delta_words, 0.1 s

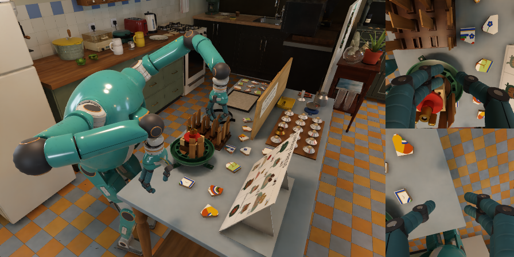R -113 619 571, 0 100 0, -71 0 -71, 45, tips 0 -32 145, 12 31 147, -12 31 147. L 122 602 968, -1 100 1, 80 2 -60, 19, tips 0 18 145, 12 -18 147, -12 -18 147. Base. Camera 803, 1 57 82, 100 -1 0

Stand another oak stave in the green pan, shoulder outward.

R right 0 close 1t500501500i500500500m500500500 L right 18 down 32 away 29 ccw 5 tipright 1 open 1t500500500i500499500m500500500 B500500500
